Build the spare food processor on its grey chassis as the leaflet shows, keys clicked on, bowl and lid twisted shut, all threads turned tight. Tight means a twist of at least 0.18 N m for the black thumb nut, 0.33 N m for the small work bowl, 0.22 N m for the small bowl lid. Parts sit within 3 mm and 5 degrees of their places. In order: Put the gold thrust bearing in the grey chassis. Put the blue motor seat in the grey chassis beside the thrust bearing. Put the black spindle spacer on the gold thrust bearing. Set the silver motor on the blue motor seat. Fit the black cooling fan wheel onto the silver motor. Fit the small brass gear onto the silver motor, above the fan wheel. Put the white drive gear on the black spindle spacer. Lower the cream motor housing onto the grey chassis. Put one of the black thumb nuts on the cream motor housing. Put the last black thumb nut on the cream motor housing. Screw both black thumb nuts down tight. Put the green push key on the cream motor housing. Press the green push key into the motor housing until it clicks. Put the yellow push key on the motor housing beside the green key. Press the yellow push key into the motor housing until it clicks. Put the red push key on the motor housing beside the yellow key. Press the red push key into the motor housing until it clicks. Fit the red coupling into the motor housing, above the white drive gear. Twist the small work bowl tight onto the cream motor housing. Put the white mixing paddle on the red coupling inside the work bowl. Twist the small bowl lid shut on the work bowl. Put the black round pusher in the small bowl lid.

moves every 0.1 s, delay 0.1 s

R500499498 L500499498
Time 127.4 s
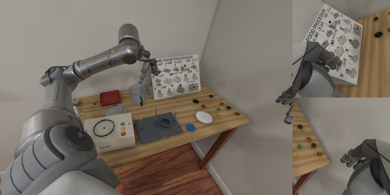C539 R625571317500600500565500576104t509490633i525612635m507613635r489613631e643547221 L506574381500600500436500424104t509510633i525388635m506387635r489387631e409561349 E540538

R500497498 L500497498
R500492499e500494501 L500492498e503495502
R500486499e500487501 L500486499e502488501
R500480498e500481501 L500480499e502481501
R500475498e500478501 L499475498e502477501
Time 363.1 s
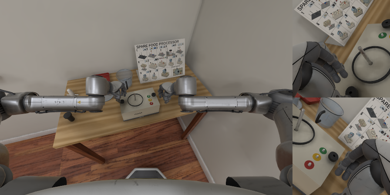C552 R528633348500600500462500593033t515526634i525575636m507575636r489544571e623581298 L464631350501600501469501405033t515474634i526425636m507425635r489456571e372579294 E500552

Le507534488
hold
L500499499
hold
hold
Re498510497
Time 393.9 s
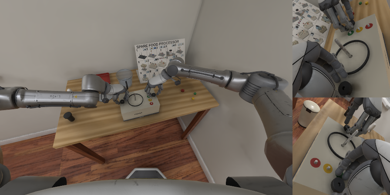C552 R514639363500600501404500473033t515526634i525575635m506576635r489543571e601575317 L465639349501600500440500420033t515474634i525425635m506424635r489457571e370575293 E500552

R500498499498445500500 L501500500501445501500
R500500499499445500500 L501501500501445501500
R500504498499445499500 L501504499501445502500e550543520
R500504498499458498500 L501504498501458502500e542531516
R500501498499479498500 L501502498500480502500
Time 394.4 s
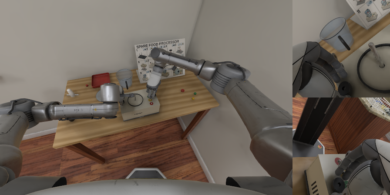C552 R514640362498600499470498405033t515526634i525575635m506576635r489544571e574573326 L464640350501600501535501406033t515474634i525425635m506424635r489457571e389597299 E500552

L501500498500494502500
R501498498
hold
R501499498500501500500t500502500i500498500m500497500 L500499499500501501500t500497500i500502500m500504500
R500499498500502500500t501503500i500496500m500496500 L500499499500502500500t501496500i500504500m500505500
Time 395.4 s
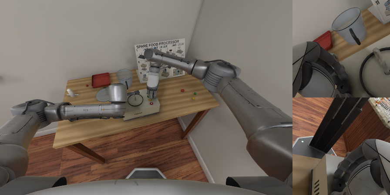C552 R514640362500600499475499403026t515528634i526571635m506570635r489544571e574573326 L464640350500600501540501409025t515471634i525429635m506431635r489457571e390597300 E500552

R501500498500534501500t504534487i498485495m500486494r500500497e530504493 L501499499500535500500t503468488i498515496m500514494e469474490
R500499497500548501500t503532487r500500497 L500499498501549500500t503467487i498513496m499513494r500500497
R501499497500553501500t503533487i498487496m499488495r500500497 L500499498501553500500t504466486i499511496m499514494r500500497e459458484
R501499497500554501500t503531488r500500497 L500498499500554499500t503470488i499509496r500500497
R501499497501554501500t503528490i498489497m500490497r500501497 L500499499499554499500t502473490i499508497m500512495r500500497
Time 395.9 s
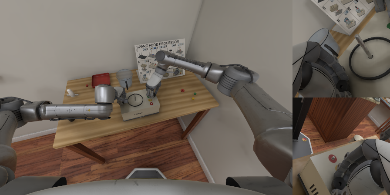C552 R514641363500600499417500444017t516533633i526566634m506566633r489544566e597575319 L465641349499600501469501405017t516467633i525435634m506433634r489457566e372579294 E500552

R500499497501552501500t502522492i498492497m500493497r500501497 L500499499500552499500t502478492i499506498m500510496r500499497
R500500497501548502500t501517495i499494498m500495498r500501497e532510478 L500499499500548498500t501482494i499504499m500508497r500499497e500441518
R500500497501544502500t500512497i499496499m500497499r500501497e522525476 L500499499499544498500t500485496i499503500m501506498
R500499497501537502500t500509498i500498500m501498500e509519486 L500498500499537499500t500487497i499502500r500499498e524437533
R500499497501531502500t500508498r500501499e504528483 L500498501500529500500t500488497i500502500m500506498e525457527
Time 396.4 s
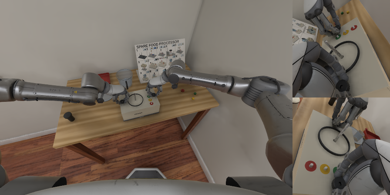C552 R514641363500600500404500530019t516532634i525567635m506567634r489545561e612582308 L464641349501600501406501465018t516468633i525434634m507433634r489456562e374548303 E500552

R499499497501528501500t500507498m500498499r500501499e500524488 L500499501500526500500t500488497i500501499m500505498r500499499e518486517
R499499498501529501500t500506498e493533486 L501499500500529500500t500490497r499498499e510517509
R498500498501539500500t500506499 L501499499499540500500t500490497e512536510
R499500498500549500500t500508498i499496499m500496498 L501499499499549500500t500486496i499504499m499506498
R499499499501553500500t500512497i499494498m500494498 L502499499499554500500t501482495i499507499m499509497
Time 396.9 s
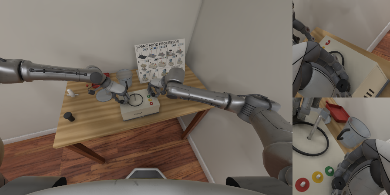C552 R514641363499600501440499580020t516532634i526568635m507568635r489546560e606601300 L464641349501600501404501526019t516468633i525433634m507432635r488453560e381554309 E500552

R500499498501549500500t501512497 L502498498499550500500t501480494i499508498m499511496
R500499498501530499500t501514496i499493498m500493498 L502498498499530500500t501480494
Rt501513497 L503498498499510501500t501481494i499506498m500509496
R499498498501502499500t501513497m500494498 Lt500484495i499504498m500508497
Rt501511497i499495499 Lt500486496i499503499m500507498
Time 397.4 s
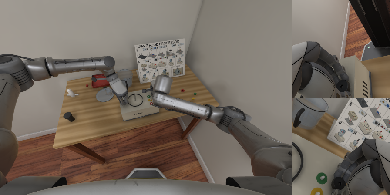C552 R514641362500600501492499600019t516532634i526567635m507567635r489546560e595611298 L464641349501600499432501574018t516468634i525434634m506433635r488453560e390559315 E500552

R500499498t500510497i499496499m500495498 Lt500487497i499502500m500506498
Rt500506498i500497499m500497499 Lt500491498i500501500m500504499
R500499498500498500500t500502500i500499500m500499500 L502499498500499500500t500497499m500501499
R500498498500492500500t500499500i500500499m499500500 L502498498500493500500t500500499i500500499m500500499e499497500
R500496498500474500500i500501500m500501500e524480505 L502496498500474500500i500499500m500499500
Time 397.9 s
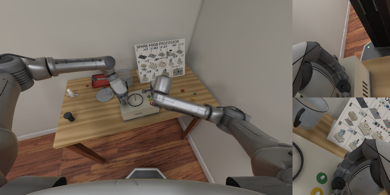C552 R514640362500600502488498599021t515531634i526569635m507568635r489546560e596610298 L464641349501600499429501571021t515470634i525433634m506432635r488453560e389558315 E500552

R500494498500456500500t500499500 L502493499500456500500t500499500m500499500
R500494498500448500500t500499500i500501500m501501499 L500495499501448500500t500499500i500498500m500498500e467483475
R500496498499449501500t499497500i500503500m500503499 L499498499501449500500t500503500i500497500m500496500e477473482
R501497499499458502500t499496500i500505500m500506500r500499504 L500498499501457499500t499504500i500496500
R502498500500467502500i500505500m500506500r500497506e507479507 L501498499501466498500t500503500i500497500e491484491
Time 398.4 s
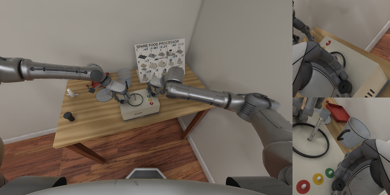C552 R514639362500600501418499557028t515528634i526572635m507573635r489546561e612589304 L464639350499600500400499494027t515472634i525429635m506428635r488453560e377546306 E500552

R502499500500470501500m500503500r500497507e500472514 L502499497501471498500i500498500m500497500r500502505
R501499499499469500500t500499500r500499506 L502500495500470498500i500498500r500501505
R501498500499463500500r500500505 L501500496501463499500i500498501r501501506
R501499499499456500500 L499500499501455500500i500498501r501501506
R500498499499450500500r500500502 L500500501502449500500m500499501
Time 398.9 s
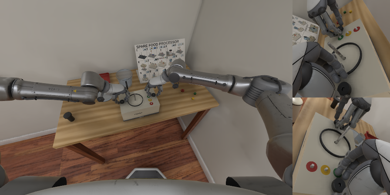C552 R514640362499600501400499494033t515526634i526575635m507576635r489543570e608576313 L465639349500600499425500434032t515473634i525426635m506425635r489455567e369563296 E500552

R500498499499447500500 L501500501502447500500i500499500r500502504
R500498499498445500500 L501499500502445500500e524549506
R500498499498445499500 L500499500502445501500
R500501499499445499500 L500502499501445501500t500501500e544543520
R501504498500448499500 L501505499501448501500
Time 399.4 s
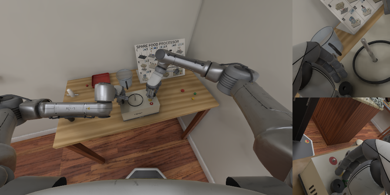C552 R514640362498600499451498413033t515526634i526575635m507576635r489543571e582573324 L464639350502600501515500401033t515474634i525425635m506424636r489457571e382589298 E500552

R501502498500465498500 L502503498501465502500
hold
L501500498500497502500
R501499498500500499500
Rt500501500 Li500501500m500502499
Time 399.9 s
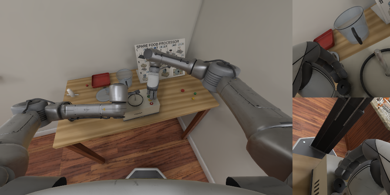C552 R514640362500600499479499402033t515526634i526575635m507576635r489543571e573573326 L464640350500600502545501410033t515474634i525425635m506424636r489457571e391596301 E500552

R500500499500501500500t501505500i500496500m500496500 L500499499500501501500t501496501i500505500m500506500
R501500499500502500500 L500499499500502500500
R501499498500502500500t500499500i500496500 L500499499500503500500i500505500m500505500
R501499498500503500500t500499500i500496501m500496501 L501499499500503500500t500499500i500501500m500501500
R501499498500503500500t501508499i499498500m500498500 L501499499500503500500t501492498i500504499m500504498r500500499
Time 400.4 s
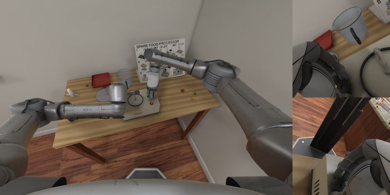C552 R514640362500600498476498403028t515527634i526570635m507571635r489543571e574573326 L464641349500600501541501409024t515471635i525430635m506431636r489457571e390596300 E500552

R501499499500505500500t502522494i499493497m499493497r500500497 L500499499500505500500t500498500i500501500m500501500r500500501e495493500
R500499499500522500500t504534488i498487495m499487494 L500499499500521500500t500497499i500501500m500502499r500499500e479481495
R500500497500541500500t503532488i499488496r500500497 L501499499500541500500t501491498i499503499m500504499r500499498
R500499496501551500500t502526490i499491497m500491496r500500497e551507485 L501498498501552500500t501484495i499506498m500507497r500500497e458461483
R500499496501554501500t502525491m500492497r500500497e553506481 L499498497501554499500t501483495i499506498r500500497
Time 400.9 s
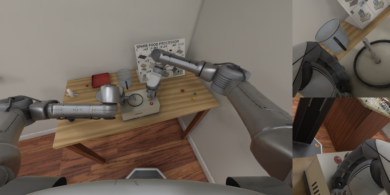C552 R514641362501600499431500428017t516533634i526565634m506567633r489544567e588575322 L465641349499600501490501400019t515468634i525434634m506433635r489456569e377584296 E500552

R500499497500554502500t502523492i498494498m500493497r500500497e551505478 L499498498500554499500t501485496r500500497
R501499497500554501500t501520494i499495499m500494498r500501497 L499498499499554499500t501486496r500500497
R500499497501551501500t501517495i499496499m500495499r500501497 L499498499499551498500t501487496r500500497
R500499497501547502500t501514496i499496499m500496499r500501497e527522476 L500499499499547498500t501487497r500499497
R499499497501540502500t500511497i499497499m500496499 L500498499500540498500t500488497r500499497
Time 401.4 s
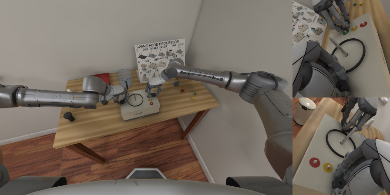C552 R514641363501600500401501514018t516533634i525567634m506568634r489545562e610579310 L465641349500600501413500451018t516467634i525435634m506432635r489456565e370557299 E500552

R499499498501531502500t500510497i499498499m500497499r500501498 L500497500500530499500t500488497i500503500r500499497
R499499498501525502500t500509498 L499498501500524500500t500488497i500502500m500506498r500499497e530453528
R499498498501523501500t500509498r500502499 L499498501500522500500t500490497e520480518
R499498498501522500500t500512497i500496499m500495498e494525489 L501498500500522500500t500493498i500501499m500504499r500499499e508511508
R498499498501531500500t500512497i499495499 L501499500499532501500t500496499i500501500m500504499e503538504
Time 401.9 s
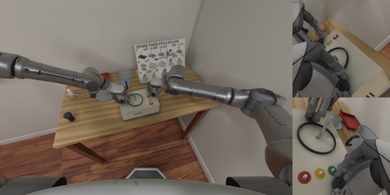C552 R514641363499600500420499559019t516534634i525568634m506570635r489547560e611591303 L463641349502600501400502497018t516468634i525434635m507432635r489454561e378542308 E500552

R498499499501544500500t500512497i499493499m500493498 L500498500499545501500t500495499m500503499
R499499499501552500500t500511497i499494499 L501498499499552500500t500494499m500504499r500500501
R500499499501553500500t500510497i500495499m500495499 L502498499499553500500t500496499m500504499e538520527
R500499499501539499500t500508498i500498499m500497499 L502498499499538500500t500497499i499500499m500503499
R500499498501517499500t500505498i500499499m500498499 L502498499499517500500t500498499m500502499r500501502
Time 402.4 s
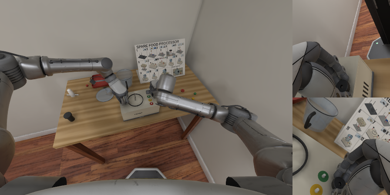C552 R514641362499600501489499599019t516533634i526567635m507569635r489547560e596610298 L464641349502600499430502571019t516468634i525433635m507431636r489454561e390556315 E500552

Rt500504499i499500500m500499499r500499501 Lt500498500r500501503
Rt500503499m500498499r500498503 L502498498500501501500t500495499i500501500m500503499r500501503
Rt500504499i499498500m500497499 Lt501492498i500502500m500504499r500500501
Rt500502500i500499500m500498500r500501500 L501499499500499500500t500496499i500501500m500502499r500500499
R501499499500498500500t500500499i501500500m500499500r500502498 L501498499500497500500t500501500i500499500m500499500
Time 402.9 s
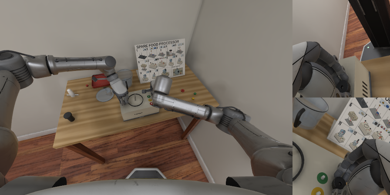C552 R514641362500600502492498600020t516532634i525568635m507570635r489545563e595611298 L464641349501600499432502574020t515469634i525434635m507432635r489455564e391556316 E500552

R500497499500482500500t500499500m500501500 L502496499500482500500
R500494499500461500500i500501500 L502494499500462500500t500501500i500498500m500499500e476488484
R501494498500451500500t500499500i500502500m500502500 L501494498500451500500t500501500i500498500m500498500e469481478
R502495498500451501500t500499500i500503500m500503500 L500497499501450500500t500502500i500498500m500497500e474477480
R501497499499457501500t499496500i500504500m500504500 L500499499501456500500t499504500i500497500m500496500
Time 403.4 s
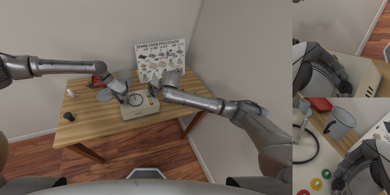C552 R514639362501600502433499575025t515530634i526570635m507572635r489547561e609597301 L464639349500600500402500517025t515471634i525431635m507429635r489455563e379548309 E500552

R501497500499466501500t499497500 L500498499501466499500i500497500m500496500r500500501e494475494
R501499500499472502500t499497500i500503500r500498504 L500499498501473498500t500502500i500496500m500497500r500501504
R501498500499474502500r500497507 L501499497501475498500m500498500r500501506
R501498499500474500500i500502500r500497507 L502500495500474499500i500498501r500501506
R500499499500467500500t500499500r500499506 L501500496501467500500i500499501
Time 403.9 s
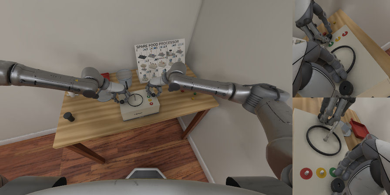C552 R514639362499600501404499528032t515527634i526574635m507575635r489544567e611581308 L464639349501600499407500463033t514474634i525426635m507425635r489456569e372548302 E500552

R501499499499458500500 L500500499501458500500
R500498499499451500500 L499500501502451499500r500500501e496558482
R500498499499448500500r500500501 L500500501502447500500
R500498499498446500500 L501499500502445500500i501499500
R500498499498445500500 L501499499502445500500e532545514
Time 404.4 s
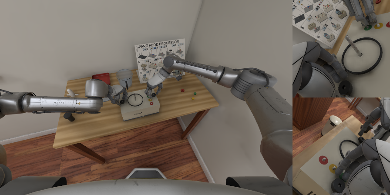C552 R515640362499600500418499443033t515526634i526575635m507575635r489544571e595575320 L464639350501600500470501404033t514474634i525425636m507425635r489456571e373577295 E500552

R499500498499444499500 L501502499501445501500
R500503498499445499500 L501504499501446502500
R500503498499462499500 L501504498501461502500e539530515
R500500498500484498500 L501501498500483502500
R501499498500496498500 L502499498500496502500
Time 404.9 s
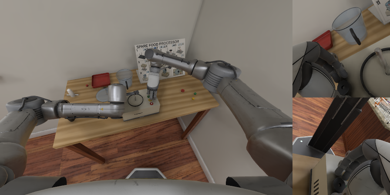C552 R514641362499600499479498402033t515526634i526575635m507575635r489544571e573573326 L464641349501600501544501410034t514474634i526424636m507425635r489456571e390593301 E500552

hold
hold
hold
hold
L500499499
